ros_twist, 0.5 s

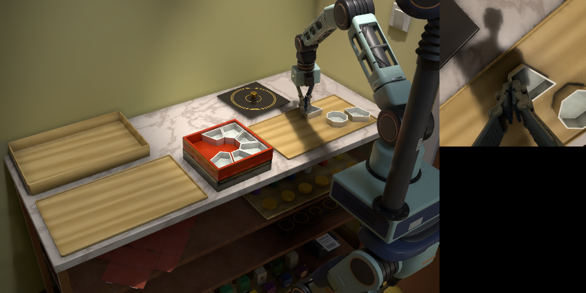R 586 -176 854, -4 -8 -100, -37 -92 9, 2. Base. Camera -617 995 1830, 69 -44 -58, -54 -84 1

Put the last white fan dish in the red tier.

twist: {linear: {x: -0.014, y: 0.094, z: 0.101}, angular: {x: 0.00, y: -0.01, z: -0.30}}
gripper: {position: 0.000}
cmd_vel: {linear: {x: 0.000, y: 0.000}, angular: {z: 0.000}}
